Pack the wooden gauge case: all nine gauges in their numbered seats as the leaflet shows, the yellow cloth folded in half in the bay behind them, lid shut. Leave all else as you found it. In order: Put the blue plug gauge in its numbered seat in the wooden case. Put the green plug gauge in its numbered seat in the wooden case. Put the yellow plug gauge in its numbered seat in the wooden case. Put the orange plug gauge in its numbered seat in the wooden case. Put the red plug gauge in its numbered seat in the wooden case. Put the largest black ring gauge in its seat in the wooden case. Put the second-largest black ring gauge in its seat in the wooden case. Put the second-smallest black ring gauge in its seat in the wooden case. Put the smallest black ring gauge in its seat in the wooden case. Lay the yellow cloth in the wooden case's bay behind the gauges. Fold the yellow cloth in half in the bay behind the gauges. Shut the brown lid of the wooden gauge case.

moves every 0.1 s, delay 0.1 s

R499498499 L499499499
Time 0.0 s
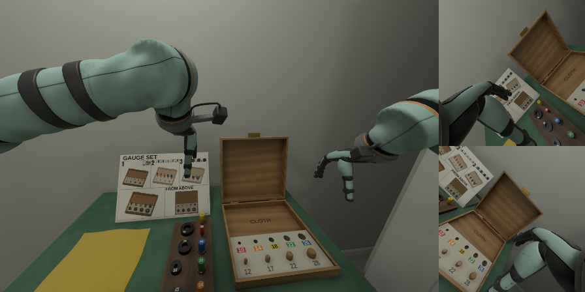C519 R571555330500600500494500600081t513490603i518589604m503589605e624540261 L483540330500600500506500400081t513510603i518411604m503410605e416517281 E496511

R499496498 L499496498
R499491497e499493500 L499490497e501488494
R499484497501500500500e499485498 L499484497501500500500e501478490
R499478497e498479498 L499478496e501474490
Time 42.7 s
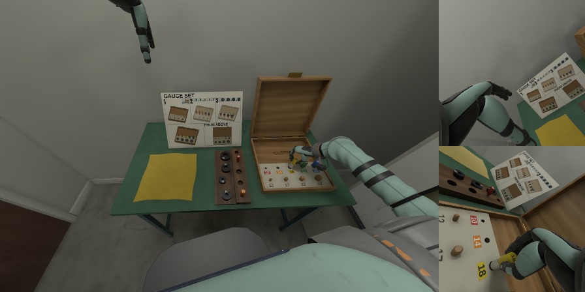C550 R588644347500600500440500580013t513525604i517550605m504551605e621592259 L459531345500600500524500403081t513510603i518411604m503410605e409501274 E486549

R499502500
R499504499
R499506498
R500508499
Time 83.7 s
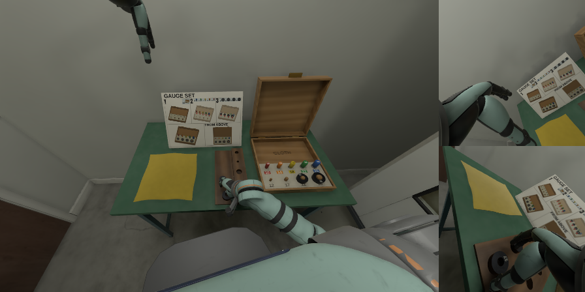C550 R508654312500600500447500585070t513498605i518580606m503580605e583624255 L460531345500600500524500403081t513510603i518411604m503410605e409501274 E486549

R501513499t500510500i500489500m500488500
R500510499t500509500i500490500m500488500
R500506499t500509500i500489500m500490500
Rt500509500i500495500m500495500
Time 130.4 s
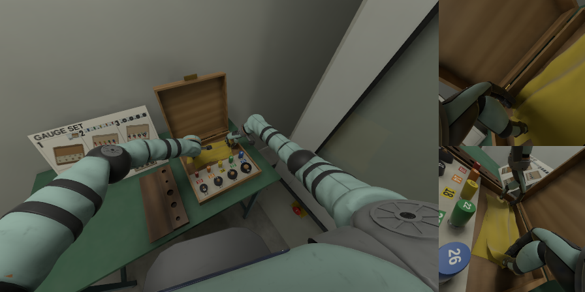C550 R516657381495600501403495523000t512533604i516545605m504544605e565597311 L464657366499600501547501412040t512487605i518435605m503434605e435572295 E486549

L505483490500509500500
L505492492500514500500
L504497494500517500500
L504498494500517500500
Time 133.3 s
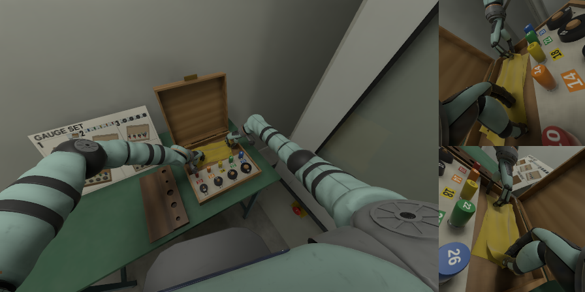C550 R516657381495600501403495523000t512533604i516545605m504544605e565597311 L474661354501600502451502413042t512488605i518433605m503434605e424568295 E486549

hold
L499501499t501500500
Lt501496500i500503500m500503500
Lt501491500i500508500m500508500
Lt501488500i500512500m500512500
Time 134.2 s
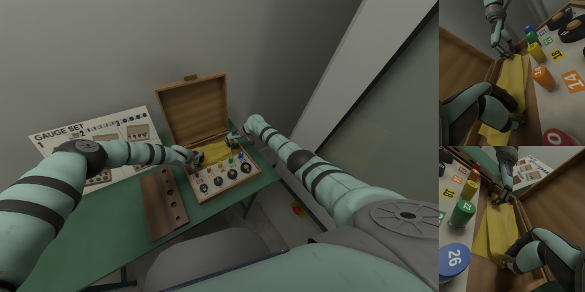C550 R516657381495600501403495523000t513533604i516545605m504544604e565597311 L475661355501600502451503413017t513475605i518445606m503446606e424568295 E486549

Lt500498500i500503499m500502499
Lt501494498i499510498m500505499
Lt501487495i499514496m500507497
Lt502483493i499517494m501509497
Lt501487495i499512495
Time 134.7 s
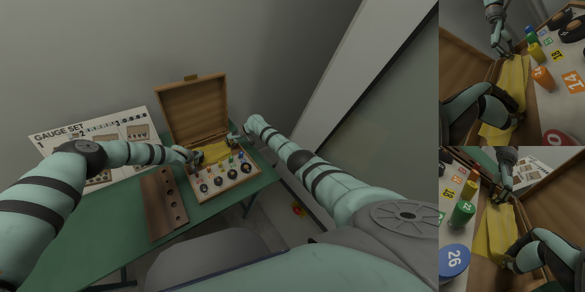C550 R516657381495600501403495523000t513533604i516545605m504544605e565597311 L475661355501600502451503413005t513468603i517451605m503449606e424568295 E486549

Lt501490496i500509497m500506498
hold
Li500510496
Lt501488495i499511495m500506497
Lm500507498
Lt501487495
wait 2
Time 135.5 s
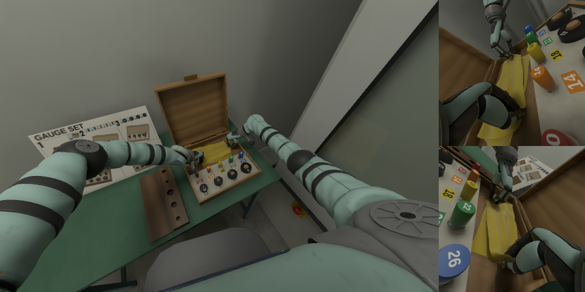C550 R516657381495600501403495523000t513533604i516545605m504544605e565597311 L475661355501600502451503413001t514466603i518453605m503451605e424568295 E486549

L497500498i499512496
L497498498m501507497
L498496498e504493503
L498493498t501486494i498512495e502491503
L498490498i498512495m500506497e499491502
L499489498m500503499
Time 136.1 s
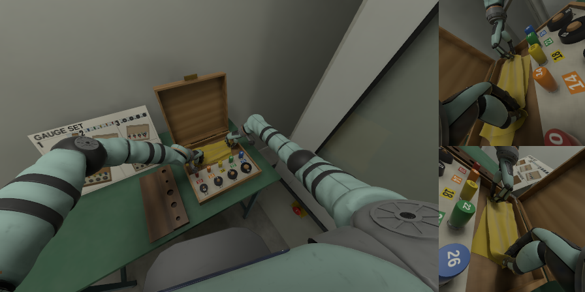C550 R516657381495600501403495523000t513533604i516545605m504544604e565597311 L475660354501600502451503413000t513465603i519453605m504456603e424566295 E486549

L499490497i498513495
L499493498
L499496498
Lt502486495i499514494
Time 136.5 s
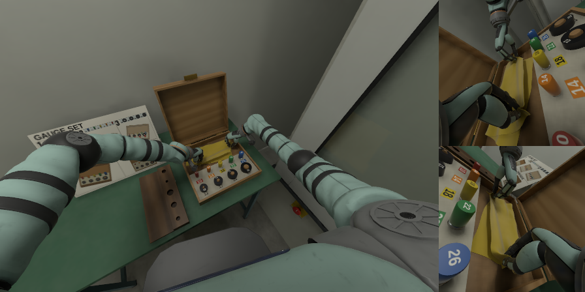C550 R516657381495600501403495523000t513533604i516545605m504544604e565597311 L475656354501600502451503413000t513464602i518453606m504458603e423563296 E486549

Li499514494
hold
Lt502486494i497515494m500502499
hold
hold
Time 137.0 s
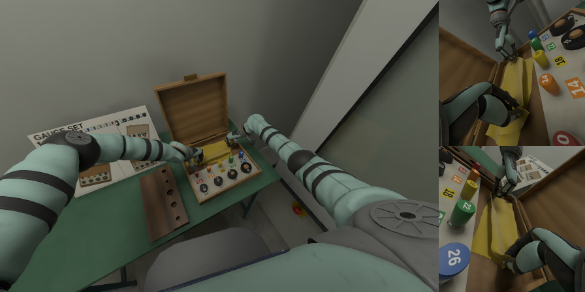C550 R516657381495600501403495523000t513533604i516545605m504544604e565597311 L475656354501600502451502413000t513463603i520453606m504458603e423563295 E486549

Lm500503500
hold
Lm500503499
Lt502486494
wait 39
Li495515494
hold
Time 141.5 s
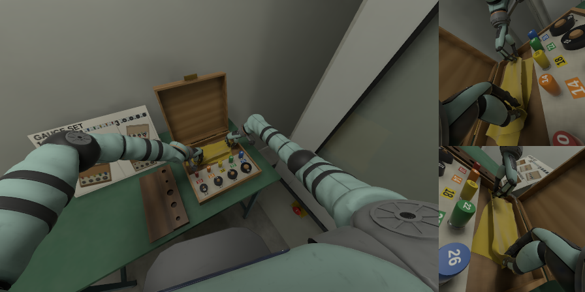C550 R516657381495600501403495523000t513533604i516545605m504544604e565597311 L475656354501600502451502413000t513463603i521454606m503460603e423563296 E486549

hold
Li501517493
Lt504485494
Li502518493
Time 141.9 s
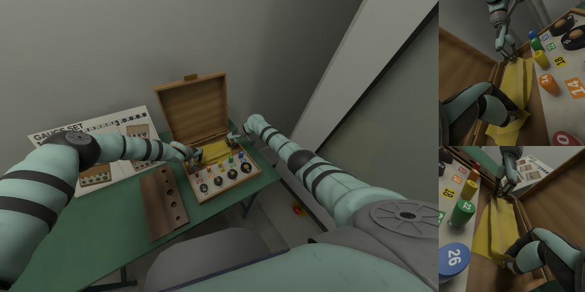C550 R516657381495600501403495523000t513533604i516545605m504544604e565597311 L475656354501600502451502413000t510463603i514452606m503459603e423563296 E486549

R500494498 L499495499
R498484498500501500500 L497485500500501500500
R497474498500502500500 L495475501m501503499
R497465497500503500500 L494467502500502500500
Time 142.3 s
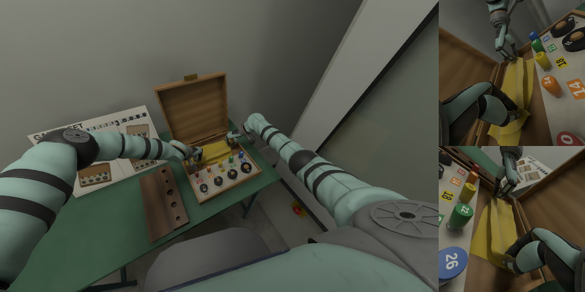C550 R516654381495600501403495524000t513533604i516545605m504544604e567597310 L474653355501600502450502413000t510463603i514452607m503459603e422560296 E486549

R497460496500503500500 L493461501500503500500
R497459495500503500500 L494459499
R498459494500503500500 L495460497499502500500
R499461493 L498462495
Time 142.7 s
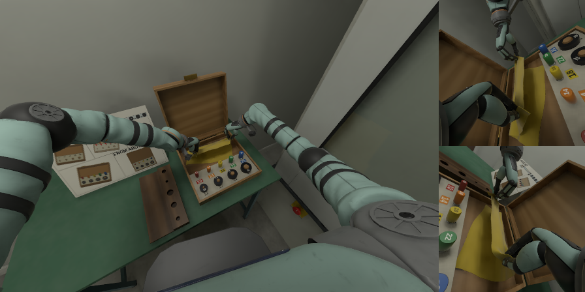C550 R514638380496600502404495528000t512533604i516545605m504544604e574594311 L472637356501600503448503415000t510463603i514452607m504459604e420544296 E486549

R501462492 L500463493
R502463491 L501464491
R502463490 L501465489
R502463489 L503466488
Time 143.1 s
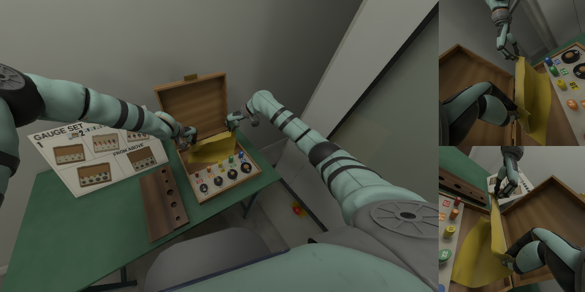C550 R515622377496600502405495530000t512533604i516545605m504544604e580589312 L471621354501600502447503415000t510463603i514452607m504459604e422527293 E486549

R503464488 L503466487e516463489
R503464488 L503466487e520462487
R503465489 L503467488e524463485
R503470491 L502472489e528468485
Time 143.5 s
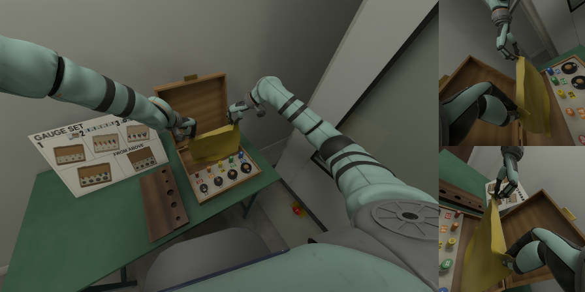C550 R516607373496600502405495530000t512533604i516545605m504544604e586582313 L473606350501600502447503415000t510463603i514452607m504459604e426512288 E486549

R502477493 L501479491
R500487496 L501489494
R500495498
hold
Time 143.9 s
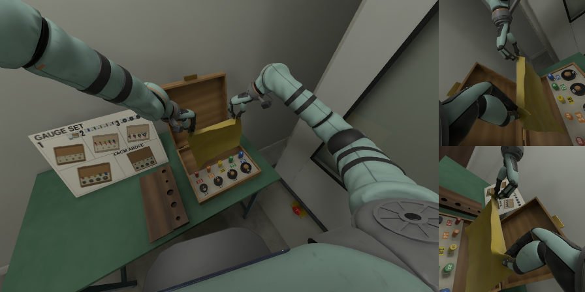C550 R517597370496600502405495530000t512533604i516545605m504544604e588578314 L474597347501600502447502415000t510463603i514452607m504459604e436501283 E486549

hold
hold
hold
hold
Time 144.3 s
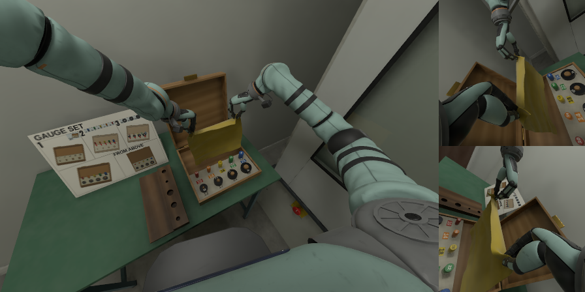C550 R517597370496600502405495530000t512533604i516545605m504544604e588578314 L474597347501600501447502415000t510464603i514452607m504459604e437500282 E486549

hold
hold
L498500498
hold
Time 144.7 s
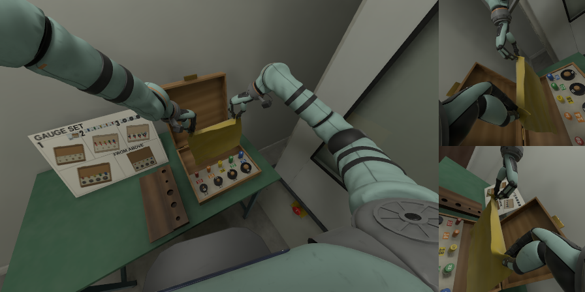C550 R517597370495600502405495530000t512533604i516545605m504544604e588578314 L474597347501600502447502415000t510464603i514452607m504459604e437500283 E486549

hold
L499499497
hold
hold
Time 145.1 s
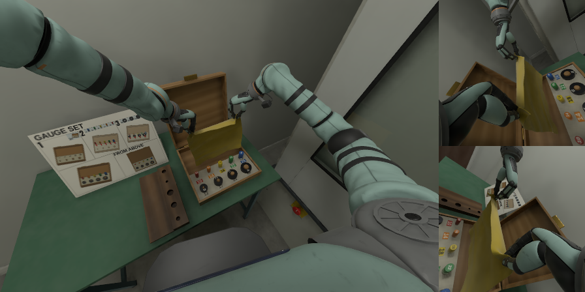C550 R517597370496600502405495530000t512533604i516545605m504544604e588578314 L474597347501600501447502416000t510464603i514452607m504459604e436501283 E486549

hold
hold
hold
hold
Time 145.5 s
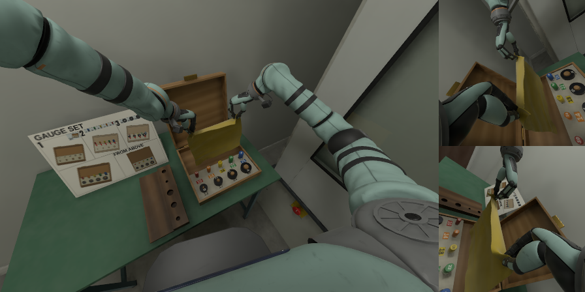C550 R517597370496600502405495530000t512533604i516545605m504544604e588578314 L474597347501600501447502415000t510464603i514452607m504459604e436501283 E486549

hold
hold
hold
hold
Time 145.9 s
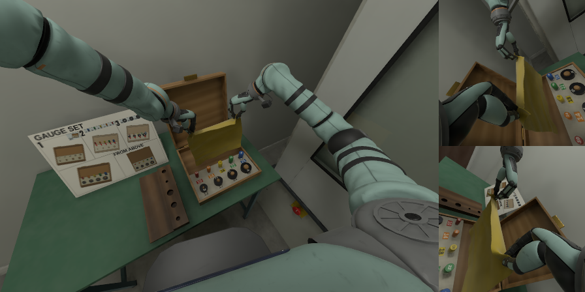C550 R517597370495600502405495530000t512533604i516545605m504544604e588578314 L474597347501600501447502415000t510464603i514452607m504459604e436501283 E486549

hold
hold
hold
hold
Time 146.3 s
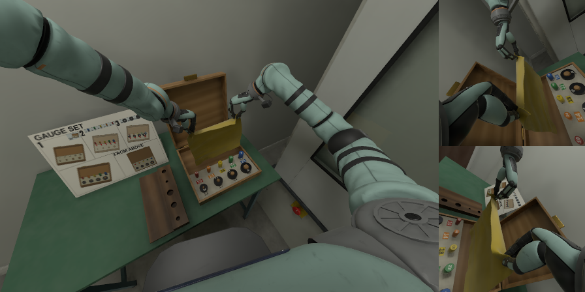C550 R517597370496600502405495530000t512533604i516545605m504544604e588578314 L474597347501600501447502415000t510464603i514452607m504459604e436501283 E486549

R500501497500501500500 L500501496501496500500e476510504
R500504495501502501500 L501500494501492500500e460517505
R500505494502503501500 L499497494502489500500e469515503
R500505493502503501500 L500497492502487501500i502518493e484509502
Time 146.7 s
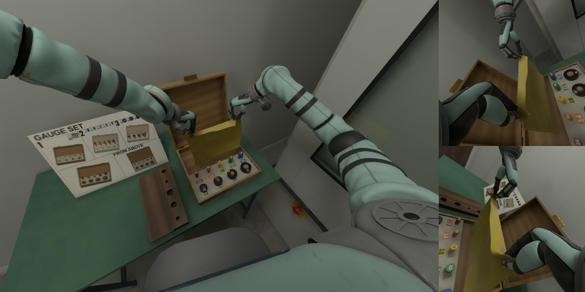C550 R517599369495600503405494532000t512533604i516545605m504544604e589579313 L474597346501600503454503411000t510464603i514452607m504458604e427504284 E486549

R502506493501503501500 L502497493502486501500
R503506494501503501500 L503498493502486501500
R502505494502502501500 L502498494502488500500
R501505495501502500500 L501498495502492500500m500504498
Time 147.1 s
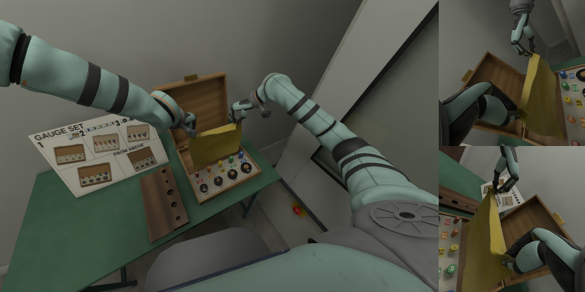C550 R518602367493600505407492536000t512533604i516545605m504544604e592582310 L475597344499600506473505404000t510464603i514452607m504458604e423506284 E486549

R499506497 L499503497501496500500t505484493
R498508500 L498507500i502518493
R497508503501500500500 L496508503
R496507505501501501500 L495507505500499501500
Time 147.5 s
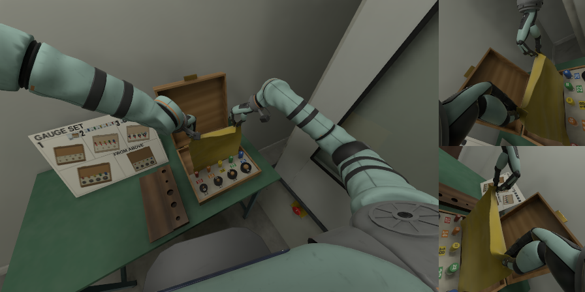C550 R518606367493600506408492537000t512533604i516545605m504544604e593584309 L475599344499600507478507403000t510464603i515452607m504458604e424508286 E486549

R494506508 L494506508
R494506511501502500500 L493506510501499501500
R492509513502503501500 L491509513502499501500
R490512515503503501500 L490513515503499501500
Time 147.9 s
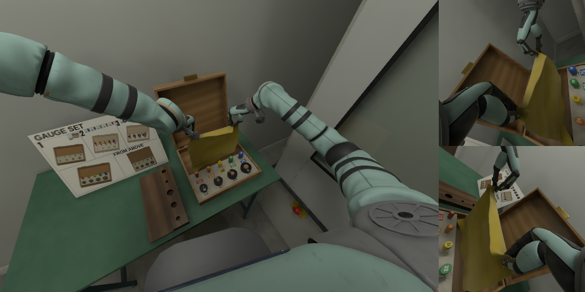C550 R515610371492599507409490539000t512533604i516545605m504544604e589586309 L472603348497600507480507402000t510464603i515452607m504458605e424511288 E486549

R489515516503503501500 L489516516503498501500
R489516517503504502500 L488517517503498501500
R490517517503504502500 L489518517503498501500
R491518517503504501500 L490518516503498501500e502521508
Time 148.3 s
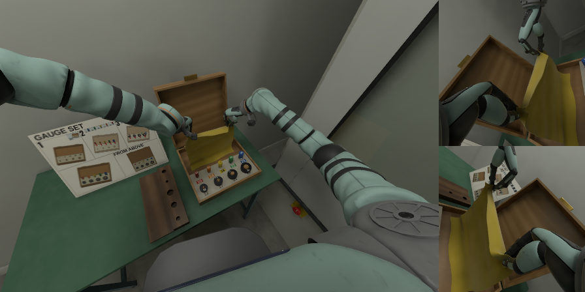C550 R511617379490599511411486544000t512533604i516545605m504544604e583590310 L468611357496599511482510402000t510464603i515452607m504458605e423520291 E486549

R491518516503504501500 L490518516503498501500e503522508
R491518516503504502500 L490519516503498501500e501524507
R490519515503504502500 L490520515503498501500e501526507
R490520515503504501500 L490520515503498501500e502526506
